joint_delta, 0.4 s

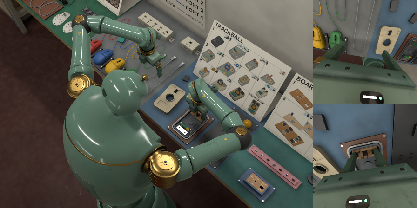R joints 92 21 -94 102 -133 102 49, 461 -46 30, 0 0 -100, 2 -100 0, 51. L joints 119 56 -103 122 131 -104 97, 434 237 154, 0 -1 -100, 0 -100 1, 110. Torso joints 247. Base. Camera -178 -669 1551, 30 45 -84, 74 -67 -9

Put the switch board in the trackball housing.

R487499494492493488501490 L499499500496500500498500
